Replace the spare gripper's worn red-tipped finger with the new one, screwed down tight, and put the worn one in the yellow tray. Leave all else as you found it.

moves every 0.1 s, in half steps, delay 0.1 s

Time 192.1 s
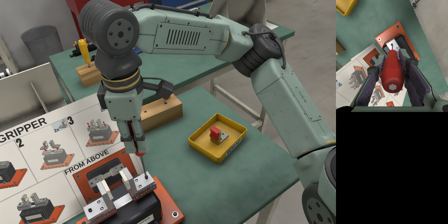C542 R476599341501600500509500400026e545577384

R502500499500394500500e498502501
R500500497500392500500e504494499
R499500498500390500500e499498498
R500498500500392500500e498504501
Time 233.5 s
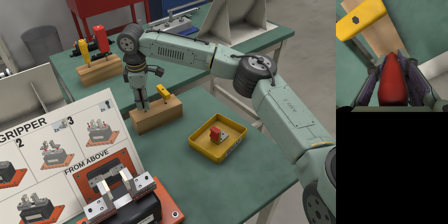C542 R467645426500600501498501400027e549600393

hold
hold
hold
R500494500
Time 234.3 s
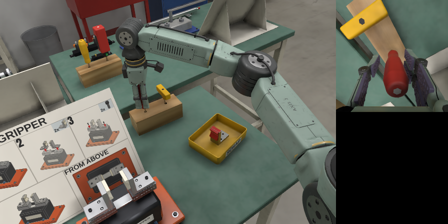C542 R467639426500600501498501400050e549599392

R500398500e477442477
R502404496e477448477
R507424492e486462483
R510448490503494500500e504474492
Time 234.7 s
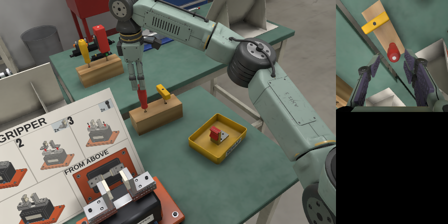C542 R467618425500600501498501400050e544588388

R512468486505484503500e525484503
R518476481511468507540e553488512
R528476471519448511540
R534476463524434511540
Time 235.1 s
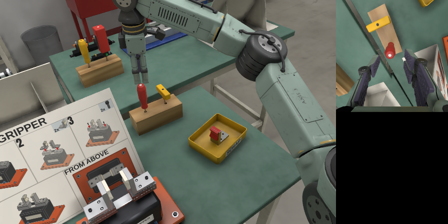C542 R470611422495600507515508401051e550583388

R533478461527430509540
R530480464533426507540e586498506
R530482466535428506540e582500501
R530482466537428502540e577506501
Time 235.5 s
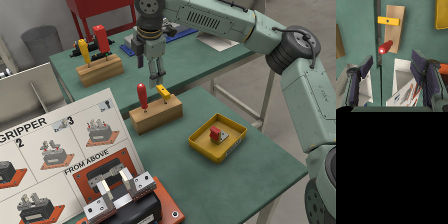C542 R477606414481595524561531427081e569583391

R528482468539430497534e568512500
R526484469542434495500e563510496
R528484468547434491500e565508492
R528482468547438488500e561506490
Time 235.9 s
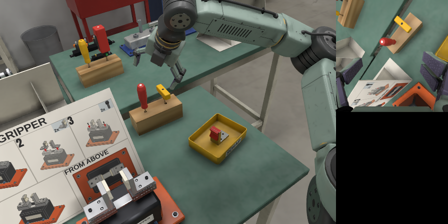C542 R483602407467586539587544478116e585585391

R528482468550440486500e557508488
R531480465553442484500e560508486
R533480464553446484500e558506483
R533480461552452482500e555502479
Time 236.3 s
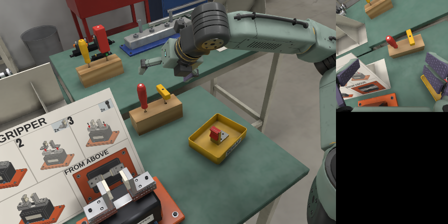C542 R490598399454572553589531534120e598586388

R535480460551458480500
R528482465540468483500
R521486475525480490500
R512494486513490494500
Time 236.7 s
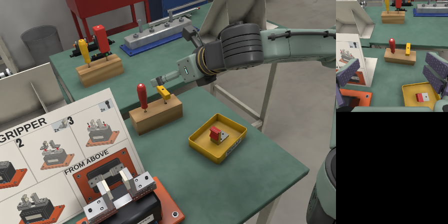C542 R497594391446558561577504564120e609587384

R505498496
hold
hold
R500500500500500500500
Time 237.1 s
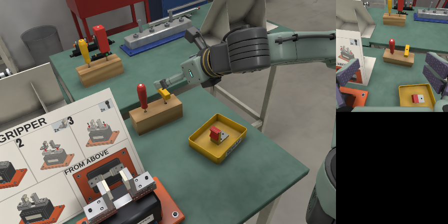C542 R498593390446557562575500566120e611587383

hold
hold
hold
hold
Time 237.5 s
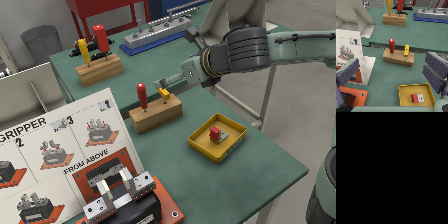C542 R498593390446557562575500566120e611587383

hold
hold
hold
hold
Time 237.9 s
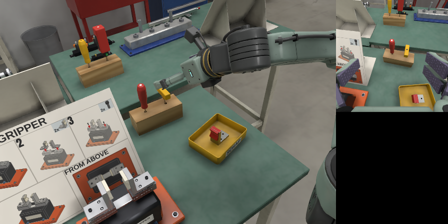C542 R498593390446557562575500566120e611587383

done
